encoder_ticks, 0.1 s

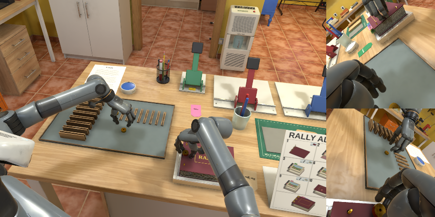R joints 64 54 -55 91 102 -65 -38, 616 -105 91, 0 -1 -100, 17 99 -1, 30, tips 17 23 123, 26 70 124, 6 70 124, -13 40 67. L joints 49 58 -40 87 94 -68 -37, 639 227 69, 0 2 -100, -41 91 2, 36, tips 16 -21 124, 26 -73 125, 6 -73 125, -13 -40 66. Torso joints 554. Base. Camera 12 -329 870, 66 37 -65, 50 -86 3
2771,2666,1419,3079,3211,1308,1617,30,17,23,123,26,70,124,6,70,124,-13,40,67,2605,2711,1596,3042,3117,1273,1622,36,16,-21,124,26,-73,125,6,-73,125,-13,-40,66,554,0,0,2048

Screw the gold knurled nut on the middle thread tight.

2824,2553,1441,2881,3312,1096,1271,30,17,23,123,26,70,124,6,70,124,-13,40,66,2604,2711,1596,3041,3117,1274,1620,36,17,-21,124,26,-73,125,6,-73,125,-13,-41,66,555,0,0,2048
